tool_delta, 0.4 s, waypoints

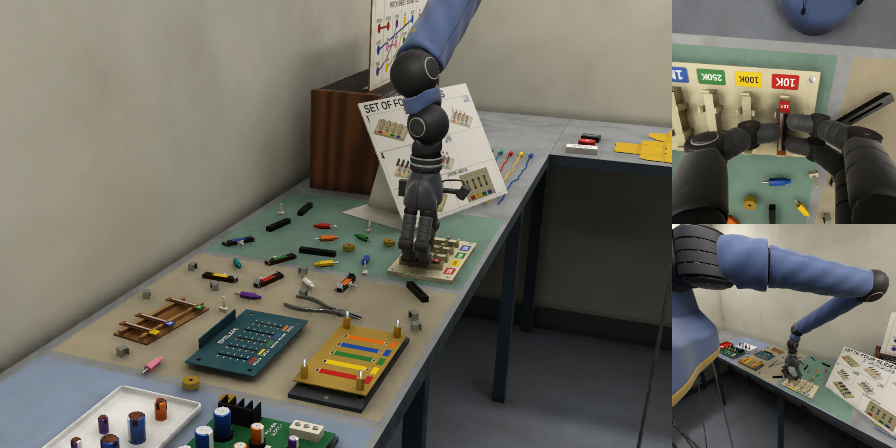R 177 587 1542, 1 100 0, -35 0 -94, 4, tips 0 -15 159, 15 12 160, -15 12 160. Base. Camera 1465, 1 32 95, 100 -2 0

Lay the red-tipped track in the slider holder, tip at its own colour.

R500500500500500500509t500495500i500505500m500505500 B500500500
